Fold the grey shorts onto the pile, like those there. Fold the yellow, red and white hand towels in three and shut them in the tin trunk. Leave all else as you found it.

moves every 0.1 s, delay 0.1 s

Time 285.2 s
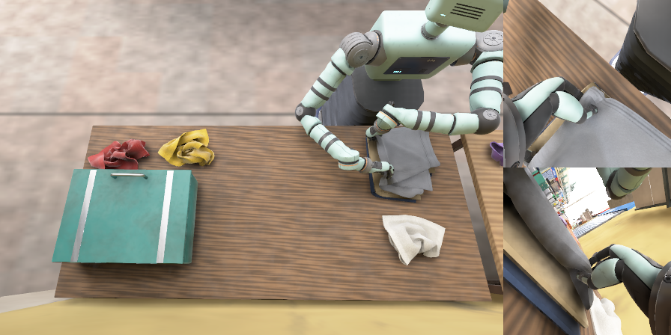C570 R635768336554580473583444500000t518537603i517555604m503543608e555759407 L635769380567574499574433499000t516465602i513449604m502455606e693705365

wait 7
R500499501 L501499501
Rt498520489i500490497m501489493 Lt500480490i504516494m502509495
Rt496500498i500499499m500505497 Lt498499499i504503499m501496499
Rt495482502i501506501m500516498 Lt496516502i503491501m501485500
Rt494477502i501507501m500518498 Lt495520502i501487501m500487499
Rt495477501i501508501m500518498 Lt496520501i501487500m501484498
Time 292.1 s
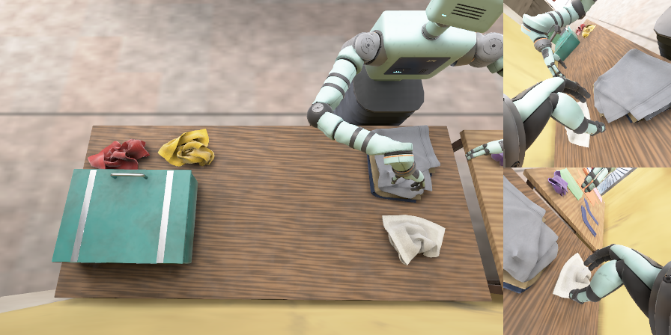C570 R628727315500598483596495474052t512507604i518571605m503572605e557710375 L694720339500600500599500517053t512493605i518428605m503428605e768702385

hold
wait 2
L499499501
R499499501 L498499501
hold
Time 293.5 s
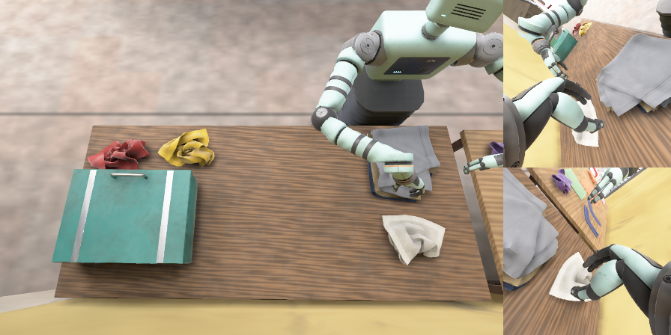C570 R631734309500598481598496480040t513514604i518565605m503567605e563714372 L692729325501600491600500507041t513487604i518434605m504433605e761709379

R506517490498496501500t500507500i500495500m500497500 L496520471493506499500t500493499i500505499m500503499
R505518490498497501500t500498501i500501501 L496522472493506499500t501483496i500511498m500507499
R505518490498497501500m500499500 L496523472493506499500t500501500i500500501m500501500
R505519491498496501500 L496523473492506499500i500497501
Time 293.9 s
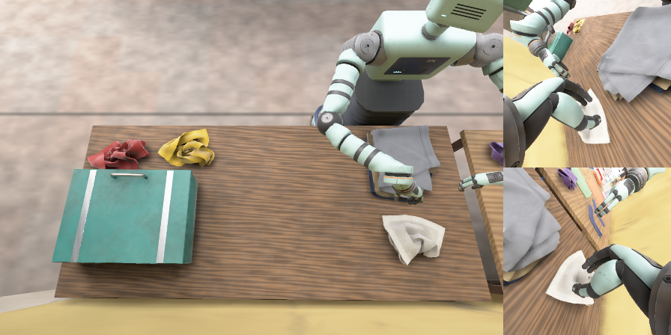C570 R634743303500598479599497486035t513516605i518563605m503564605e568718370 L691739311500598482600499498022t513475603i518442604m504439604e752715374

R505520491497496501500i500501500 L495524475492506499500
R505520492497496501500 L495525476492506500500
R504521493497497501500 L495526477491507501500i500499500
R504523494496498501500 L495527478490507502500
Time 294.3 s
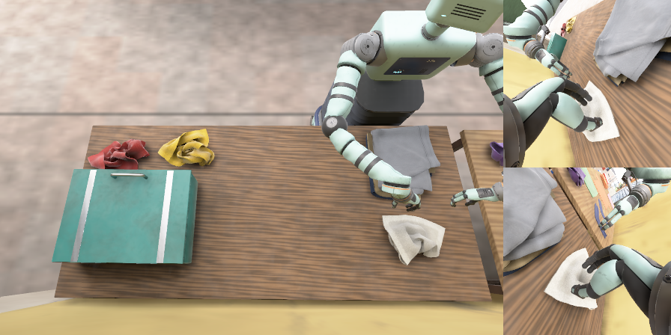C570 R636752299500597476600498491036t513515605i518564605m503564605e572722370 L689749301498596473599499489036t513485604i518436605m503436605e746720371

R504524495495498501500 L494528479489507502500
R503525495496499501500 L493528480489507502500
R503525496496499501500 L493528482490506502500
R503523497496498501500 L493526484491506502500
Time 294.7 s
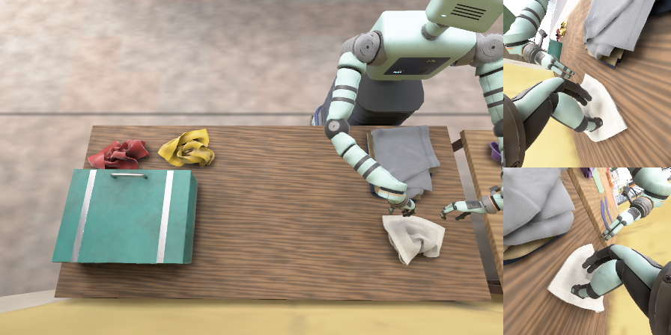C570 R637765296499595469600500494036t513515605i518564605m503564605e577729370 L686764290490590459597500477037t513485604i518436605m503436605e734728369

R502519498 L494521489492505502500
R501513499498500500500 L496515493494503501500
R501506500498500500500 L498507497
hold
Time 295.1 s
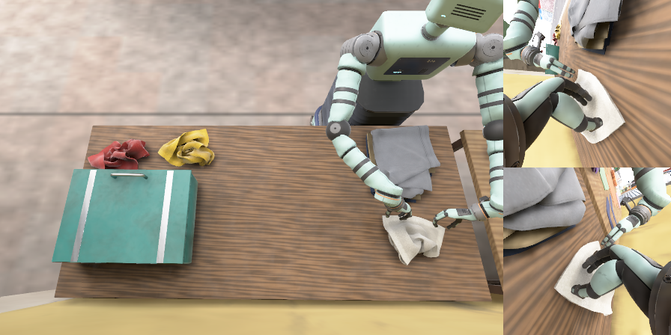C570 R638771295499594466600500495036t513515605i518564605m503564605e579732371 L684771285486587452596500472037t513485604i518436605m503436605e727729368

L500498502499500500500
hold
hold
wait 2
L500497503
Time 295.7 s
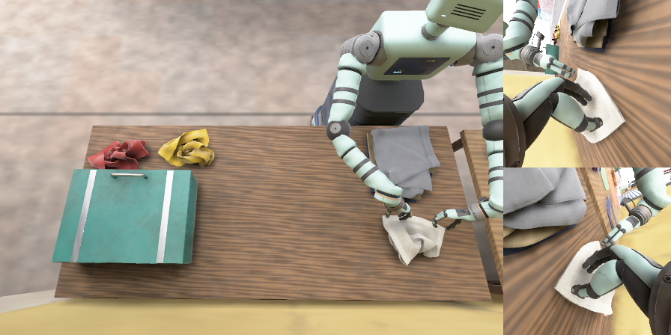C570 R638771295499594466600500495036t513515605i518564605m503564605e579732371 L684771285486586452596500472037t513485604i518436605m503436605e727729368

hold
hold
hold
R500503502 L500502502
R500507502 L500507502
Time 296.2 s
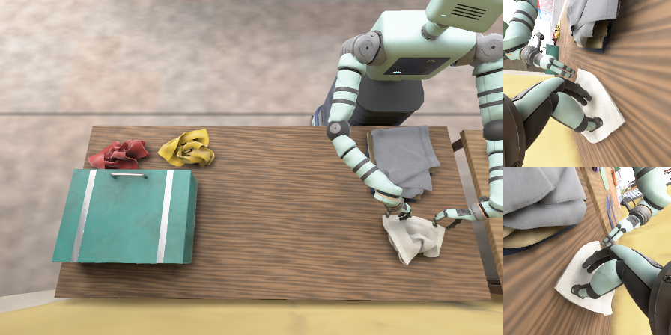C570 R638772295499594466600500495036t513515605i518564605m503564605e579733371 L684771285486586452596500472037t513485604i518436605m503436605e728730368

R501508502 L500509502
R501508502 L500508502
R501509502 L501508502
R501508503 L500508503500500500500
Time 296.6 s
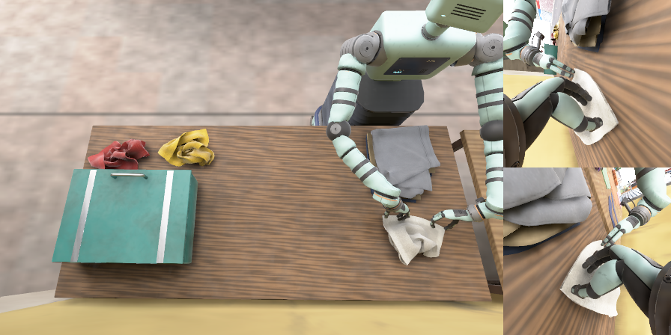C570 R638776295499594466600500495036t513515605i518564605m503564605e580735372 L684776285486586452596500472037t513485604i518436605m503436605e726731369

R500504502 L500504503
hold
hold
hold
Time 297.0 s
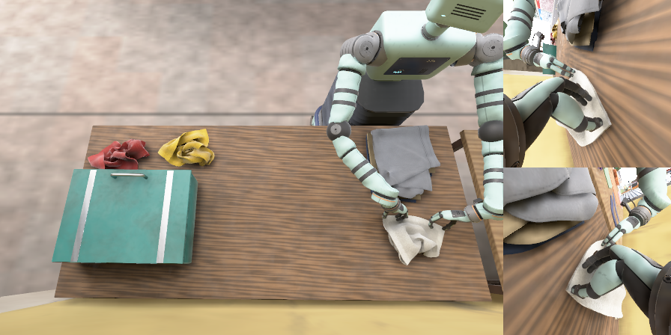C570 R639778295499594466600500495036t513515605i518564605m503564605e581735372 L684778285486586452596500472037t513485604i518436605m503436605e725731369

L500498502
R500499501 L500499502
R500500501 L499500502
L499500501
R500499501 L500499501
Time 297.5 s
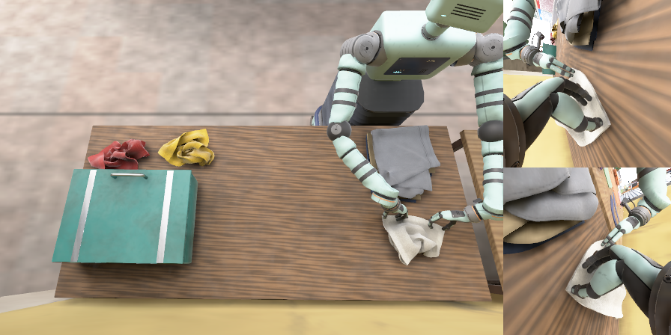C570 R639779295499594466600500495036t513515605i518564605m503564605e581735372 L684779285486586452596500472037t513485604i518436605m503436605e724731368

R500500501 L500500502
L500501502
hold
R500500501 L500500502
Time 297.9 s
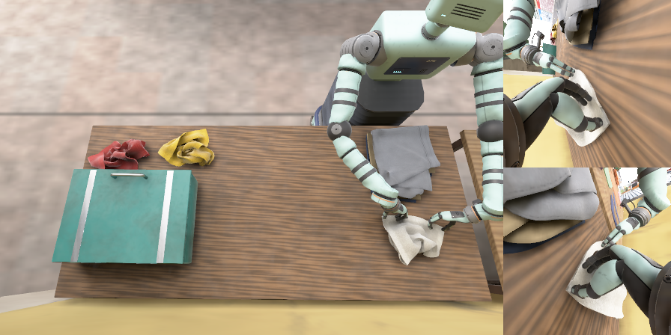C570 R639779295499594466600500496036t513515605i518564605m503564605e581735372 L684779285486586452596500472037t513485604i517436605m503436605e722730368

R500500500
R500500500i500501500
hold
hold
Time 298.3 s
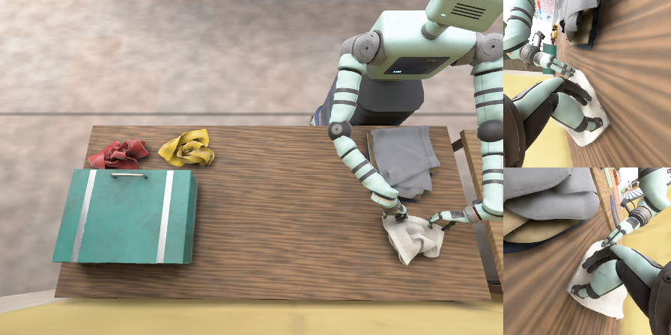C570 R639779295499594466600500495036t513515605i518564605m503564605e582735372 L684779285486586452596500472037t513485604i517436605m503436605e722730368

Rt500504500i500498500m500497500 Lt500497500i501503500m500502500
R500500501t500506500i500495500m500495500 L499500502t500495500i500505500m500504500
R501500501 L498501502m500504500
R501501501t500506500i500495500m500495500 Lt500496500i500505500m500504500
R501501500t500505500i500495500m500495500 L499500502t500496500i501505500m500504500
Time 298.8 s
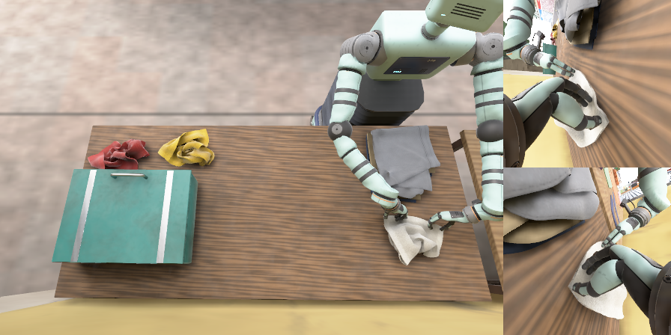C570 R639779295499594466600499495027t513520605i517560605m503559605e582736372 L683779285485586452596500472028t513481604i517440605m504440605e722730368

R501501500t500505500i500495500m500495500 L499500502i501505500m500504500
R502501500t500505500i500495500m500495500 L499501502t500497500i501505500m500504500
Rt500505500i500495500m500495500 L499501502t500496500i500506500m500504500
R501501501t500506500i500495500m500495500 L499501502i500506500m500504500
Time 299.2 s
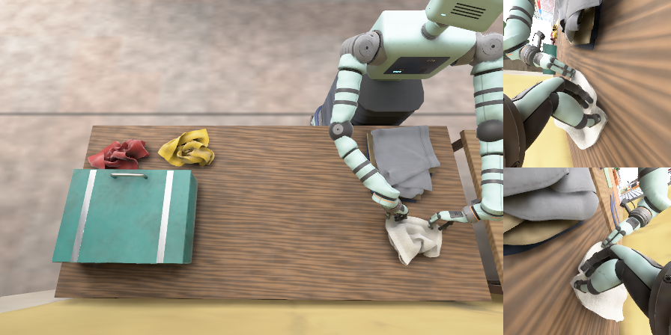C570 R640779294499594466600499496016t513526605i517556605m503553605e583735372 L682779285485586452596500472021t513477604i518443606m504445605e722730368

Rt500506500i500494500m500495500 L499501502t500496500i500506500m500504500
R501502500t500506500i501494500m500495500 L499501502t500496500i500507499m500504500
R501502500t500506500i501494500m500495500 L499501502t500496500i500507499m500504500
Rt500507500i500493500m500495500 L499501502t500496500i500507499m500505500
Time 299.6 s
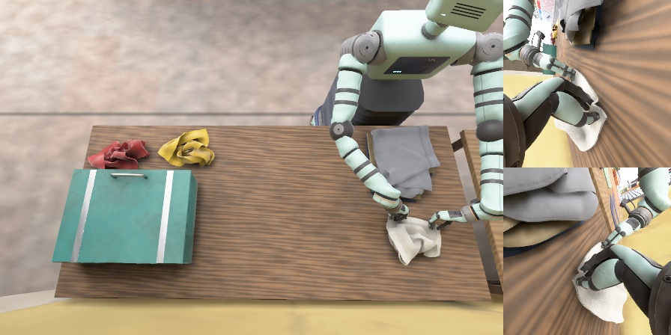C570 R641779294499594466600499496005t512531605i518551606m503547606e584735372 L681779285486586452596500472011t513473604i517450605m504450605e721730368

R500502501t500507499i500493499m500494499 L499501502t500496500m500505500
R500503501t500509499i500498499m500493499 L499501502t500496500i501505500m500505500
R500503500t501505499m500492499 Lt500495500i501505500m500505500
Rt501513496i500492497m501495497 Lt500494500i501505500m500505500
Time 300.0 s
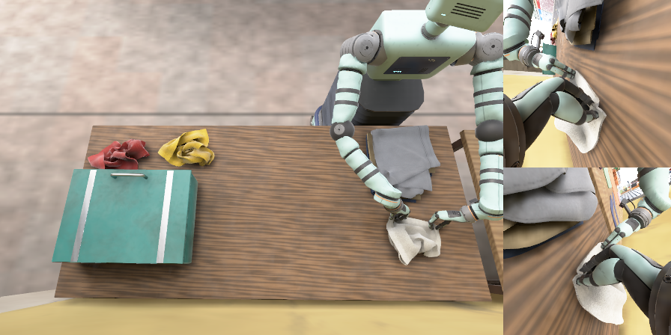C570 R641779294499594466600499495003t512532606i518549606m503546607e584735372 L680779285486586452596500472005t513471605i518454606m504455606e721730368

Rt503527489i499481494m501490494 L501502502t500493499i500501499m500506499
Rt505539481i498474489m502486492 Lt500497499m500507499
Rt506541478i498473487m501484491 Lt501488496i499508497m500504497
Lt502475490i499517494m501508495
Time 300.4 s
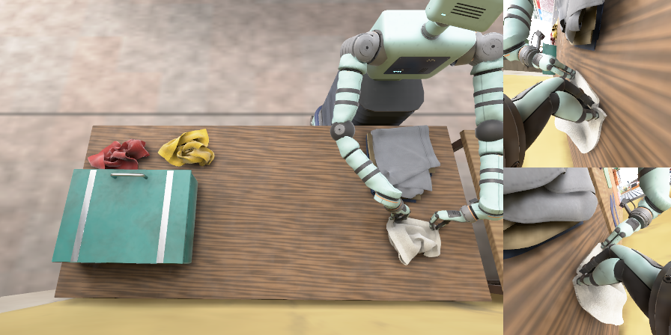C570 R642779294499594466600499496001t511533606i517545606m501546607e584735372 L681779285486586451596500472004t513471606i517454606m503457606e721731368

Lt505464482i498524489m501511493
Rt506541478 Lt505462479i499525487m501513492
hold
hold
Lt505463479
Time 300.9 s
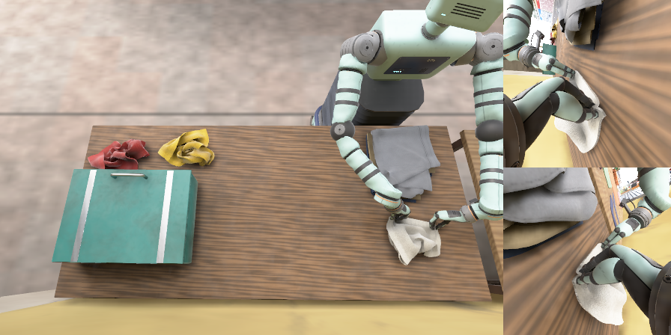C570 R642779294499594466600499496000t512533606i518545606m505546607e584735372 L681779285486586451596500472000t513470605i517457606m505456606e722731368

L501500502
R498498501 L501496502
R498492501 L500490502
R499484501 L500483502
R500478502 L500478503
